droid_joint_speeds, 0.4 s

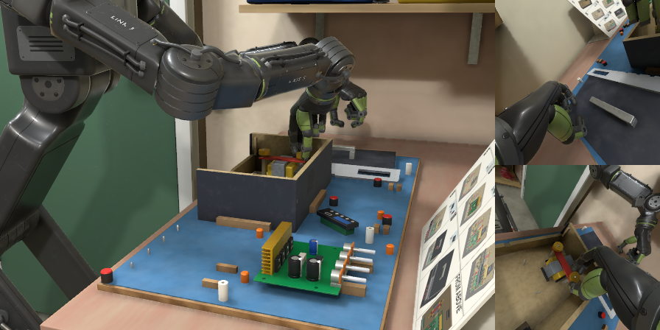R joints 60 17 -64 72 91 -78 -65, 477 -1 92, -1 0 -100, -33 94 0, 21, tips 15 30 124, 24 64 125, 6 67 125, -9 40 66, -21 39 59. L joints 34 37 -26 82 66 -59 -29, 582 240 86, 13 -12 -98, -75 63 -17, 11, tips 18 -28 106, 18 -66 108, 6 -43 74, -10 -40 66, -22 -39 60. Torso joints 444. Base. Camera 500 -1087 390, -12 95 -29, 99 12 -1

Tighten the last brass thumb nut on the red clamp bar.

[0.02, -0.06, 0.02, -0.12, 0.03, -0.14, -0.23, 0.86, 0.000, 0.010, -0.004, -0.001, -0.002, -0.001, 0.000, -0.009, -0.002, 0.000, 0.000, 0.000, 0.000, 0.000, 0.000, 0.00, 0.00, 0.00, 0.01, -0.01, 0.00, 0.01, 0.88, 0.000, 0.000, 0.000, 0.000, 0.000, 0.000, 0.000, 0.000, 0.000, 0.000, 0.000, 0.000, 0.000, 0.000, 0.000, 0.000, 0.000, 0.000, 0.000]
